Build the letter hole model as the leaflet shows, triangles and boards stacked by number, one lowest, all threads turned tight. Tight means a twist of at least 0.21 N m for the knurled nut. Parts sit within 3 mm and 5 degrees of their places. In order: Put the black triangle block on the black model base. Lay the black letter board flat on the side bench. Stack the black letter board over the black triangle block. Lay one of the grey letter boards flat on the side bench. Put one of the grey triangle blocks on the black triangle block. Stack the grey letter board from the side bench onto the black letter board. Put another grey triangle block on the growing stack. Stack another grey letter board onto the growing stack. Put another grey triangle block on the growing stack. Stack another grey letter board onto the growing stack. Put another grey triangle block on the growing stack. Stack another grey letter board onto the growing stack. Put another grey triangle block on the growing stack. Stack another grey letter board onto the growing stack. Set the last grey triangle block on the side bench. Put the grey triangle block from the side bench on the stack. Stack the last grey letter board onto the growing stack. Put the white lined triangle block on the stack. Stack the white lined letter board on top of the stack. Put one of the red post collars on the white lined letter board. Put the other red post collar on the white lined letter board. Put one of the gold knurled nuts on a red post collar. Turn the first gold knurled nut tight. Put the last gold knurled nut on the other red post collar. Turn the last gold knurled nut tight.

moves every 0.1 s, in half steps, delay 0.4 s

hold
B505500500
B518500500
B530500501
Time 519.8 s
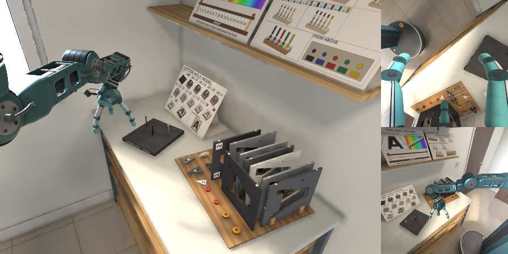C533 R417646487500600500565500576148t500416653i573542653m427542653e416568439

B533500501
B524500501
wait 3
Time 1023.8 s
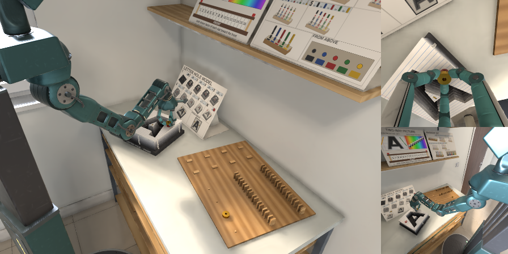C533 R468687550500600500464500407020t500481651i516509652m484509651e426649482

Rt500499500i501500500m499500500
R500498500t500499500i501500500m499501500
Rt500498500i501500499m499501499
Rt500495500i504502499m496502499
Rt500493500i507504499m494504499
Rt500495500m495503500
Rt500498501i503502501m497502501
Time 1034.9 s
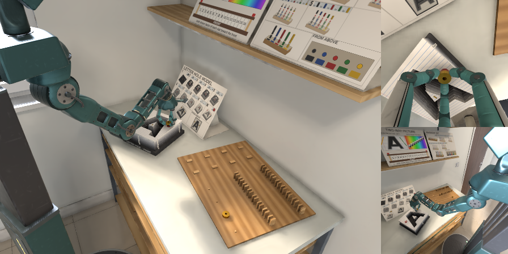C533 R468687550500600501465501406027t500479651i518511652m481511652e426649482

Rm499501501
R500502500
R500502500500496500500
R500502500500472500500
R500502500500444500500
R501500499500420500500
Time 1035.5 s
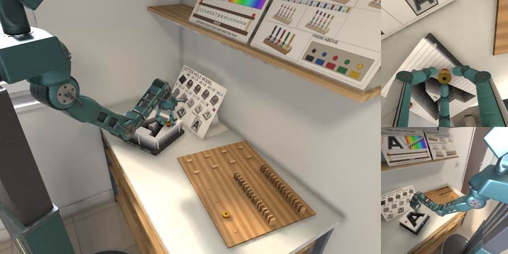C533 R468687550500600501465501406040t500472652i524514652m476514652e426649482

R501500499499406501500
R503498500500402500500
R501500501500402500500
R500500500500402500500
R500498500501402501500
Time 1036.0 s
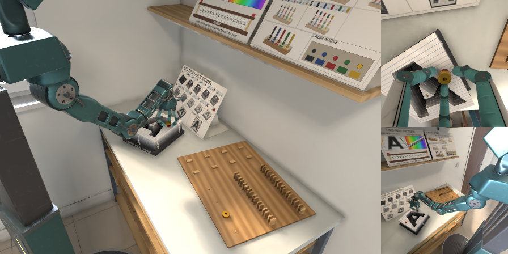C533 R468687550500600500501500400040t500472653i524514652m476514653e430647482

R501498501501410501500
R501498501500422500500
R500500500500452500500
hold
hold
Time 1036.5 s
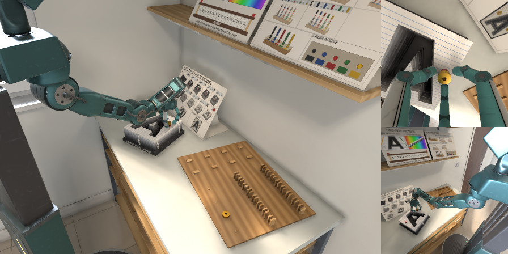C533 R468687550500600500580500440040t500472653i524514652m476514653e440633489

hold
R500500500500500500500t500505500i497498501m505497500
hold
Rt500505500i496498500
Rt500505500i495497500m505497500
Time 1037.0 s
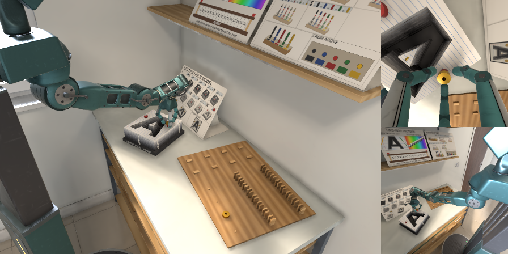C533 R468687550500600500596500473040t500472653i524514652m476514653e444621495

Rt500505500i495497500m505497500
Rt500501500i495497500m505497500
Ri495497500m500500499
Rt500507497i493496496m508496496
Rt500521490i478487486m524486485
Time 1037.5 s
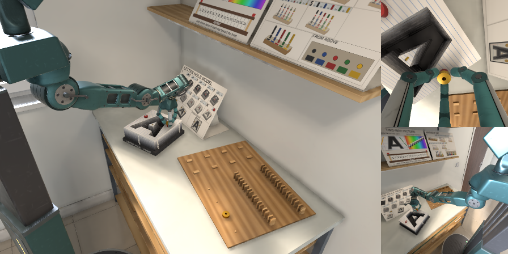C533 R468687550500600500596500473026t500479653i519511653m482511653e444621495

Rt500527485i471483478m532482478
R500500500500514500500
R500500500500542500500
R500498500500570500500t500524487i472484480
R500498500500588500500m530482479
R500498500500596500500
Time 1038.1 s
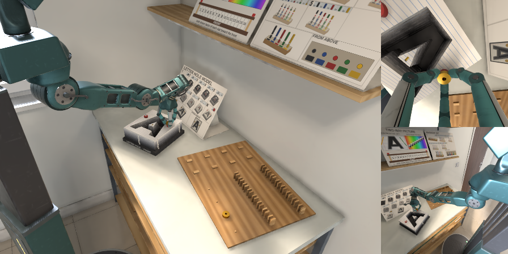C533 R468687550500600500596500473021t500481652i516509652m484509652e444621495

R500498500500598500500t500526485i470483478m531481477
R500498500501598499500t500529483i467481474m535479473
R500498500501600499500t500532480i464479470m538478468
R500498500500596500500t500533479i463478468m539477466
R500498500500586500500m539477466
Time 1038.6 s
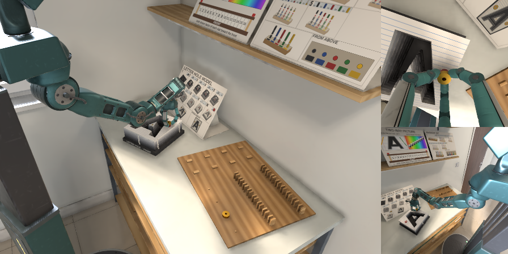C533 R468687550499600500553500415021t500481652i516509652m484509652e436641485

R499498501501562499500
R499498501501530499500t500528483i467481474m535479473
R501498501500508500500t500527484i469482476m533480475
Rm533480475
Rt500525486i470483478m531481477
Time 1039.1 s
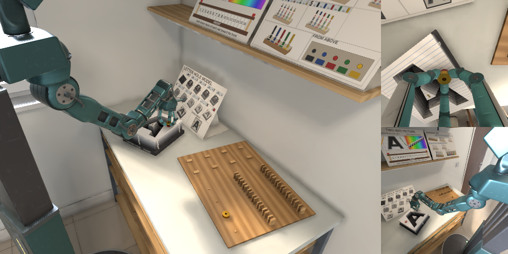C533 R468687550499600500478500402020t500481652i515509652m484509652e428649481

Rt500515493i482490490m519489489
Rt500501499i498499499m502499499
R501498501500500500500t500499500i501500500m499500500
Rt500499500i501500500m499500500
Rt500499500i501501500m499500500
Rt500498499i501501499m499501499
Rt500493500i506504499m494503499
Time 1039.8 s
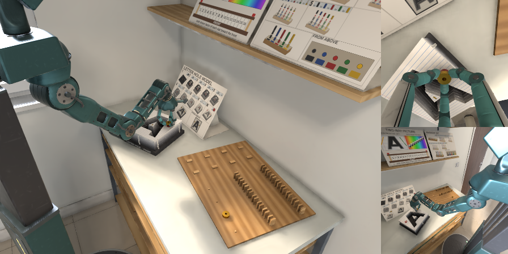C533 R468687550500600501465501406022t500481652i516509652m483510652e426649481

R499500499m494504499
Ri505503501m495503500
Rm498501501
R500500500500486500500t500499500
R500502500500458500500
R500500500499432499500
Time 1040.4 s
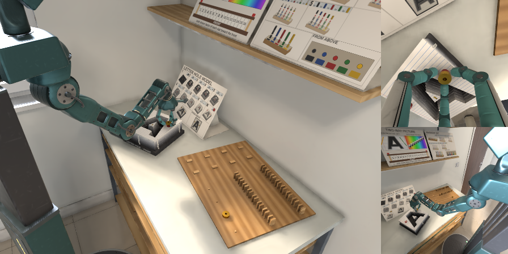C533 R468687550500600501465501406036t500474652i522513652m477513652e427649481

R500500500499416501500
R500500500499406501500
R501500499500404500500
R503500500501404501500
R501500501501404501500
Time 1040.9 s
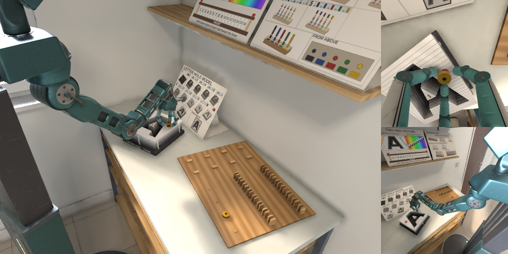C533 R468687550500600500492500400041t500472652i525514653m475515653e429648482

R500498500500408500500
R500498500500418500500
R501498501500438500500
R500500500500470500500
R499500499500492500500
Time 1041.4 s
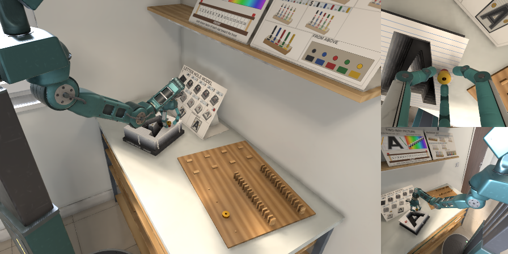C533 R468687550500600500578500437041t500472652i525514653m475515653e440632490

hold
R500500500
hold
hold
Rt500504500i495497499m505497499
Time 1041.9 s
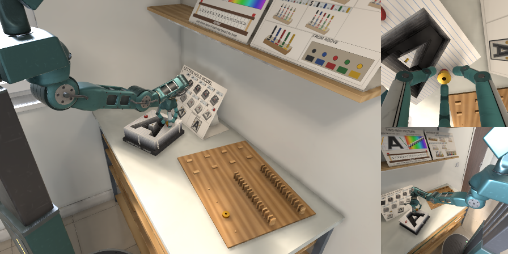C533 R468687550500600500595500469041t500472652i525514653m475515653e443623494

hold
Rt500504500i495497500m505497500
Rt500504500i496498500m504498500
Rt500504500i496498500m504498500
Rt500504500i496498500m505497500
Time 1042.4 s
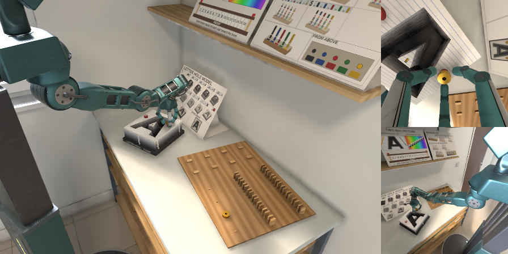C533 R468687550500600500595500469034t500475652i521512652m478513652e443623494

Rt500505500i496498500
Rt500505498i493496497m507496497
Rt500518491i478487486m522487486
Rt500529482i465480471m535480471
R500500500500514500500t500532479i462478466m538478466
R500500500500542500500i463479467m537479467
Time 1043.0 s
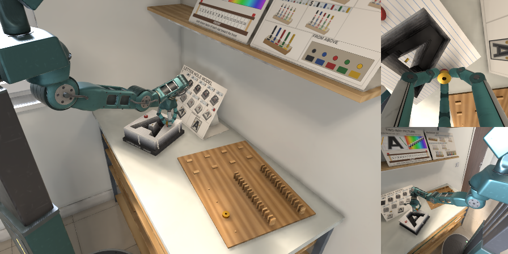C533 R468687550500600500595500469024t500479653i517510653m482510653e443623494

R500498500500568500500t500530480i463479468m537479468
R500498500501584499500
R500498500501592499500
R500498500500596500500
R500498500500598500500
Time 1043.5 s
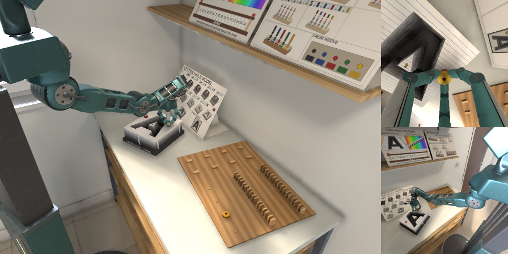C533 R468687550500600499583500444020t500482651i516509651m484509651e441632490

R500498500501596499500
R500498500501592499500
R500498500500582500500
R500498500500562500500
R500498500501532499500
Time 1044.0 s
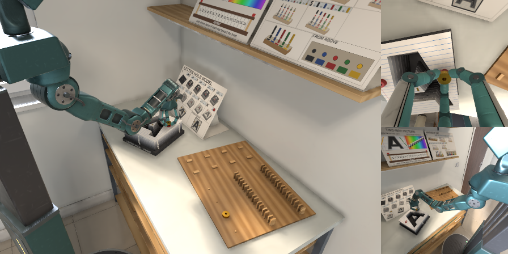C533 R468687550500600500518500402020t500482651i516509651m484509651e433644483

hold
R500496500500500500500
hold
hold
hold
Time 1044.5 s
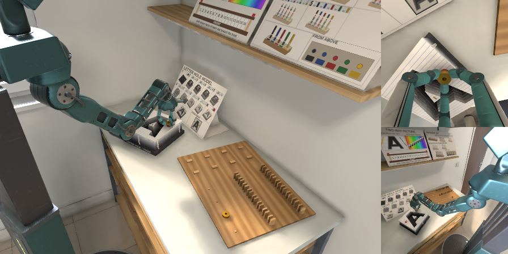C533 R468687550500600501464501407020t500482651i516509651m484509651e426650481

hold
hold
R500494500
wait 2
Rt500518491i477487485m523487485
Rt500502499i497499499m503499499
Rt500499500i501500500m499500500
Rt500499500i501500500m499500500
Rt500499499i501500499m499500499
Rt500498499i501501499m499500499
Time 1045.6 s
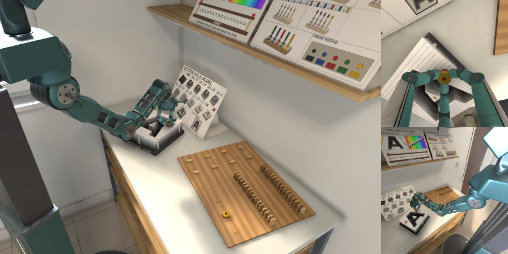C533 R468687550500600500465500406021t500481651i516509651m484509652e426649481

Rt500493500i506503499m495503499
Ri506504500m494504500
Rt500495501i505503501m495503501
Rm498501501
R499502499500486500500t500499501
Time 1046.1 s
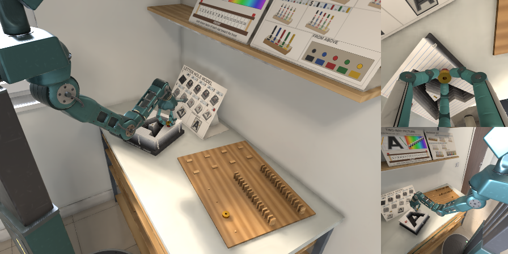C533 R468686550500600501465501406030t500477651i520511651m480511652e427649482

R500502500500458500500
R501500499500432500500
R501498499500416500500
R501500499499406501500
R501500501500404500500
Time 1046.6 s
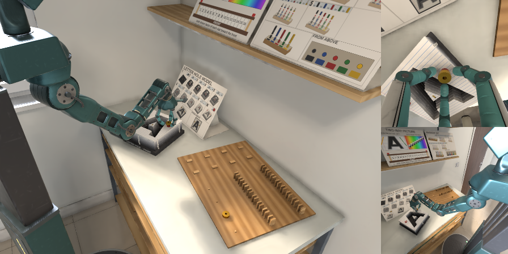C533 R468687550500600500472500404040t500472652i525514652m476514652e427649481

R501500501500404500500
R501500501500404500500
R501498501501408501500
R500498500501418501500
R500498500500438500500
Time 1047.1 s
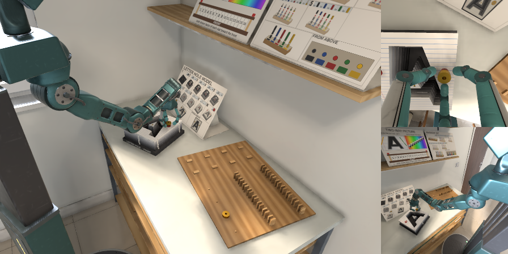C533 R468687550500600500558500419040t500472652i525514652m476514652e437640486

R500500500500468500500
hold
hold
hold
R500500500
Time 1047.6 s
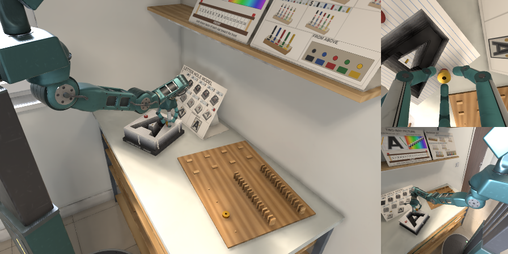C533 R468687550500600500595500468040t500472652i525514652m476514652e443625493

R500502500
R500504500
hold
hold
hold
Rt500505500i496498500m504497500
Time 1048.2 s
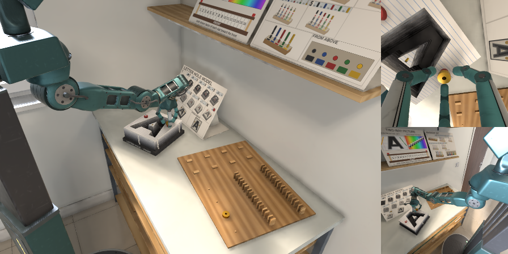C533 R468687550500600500595500469040t500472652i525514652m476514652e443623494

hold
Rt500505500i496498500m504497500
Rt500505500i496498500m505497500
Rt500505500i496498500
Rt500505500i496498500m505497500
Rt500500499i496498500m501500500
R500500500t500502499i499500500m502499499
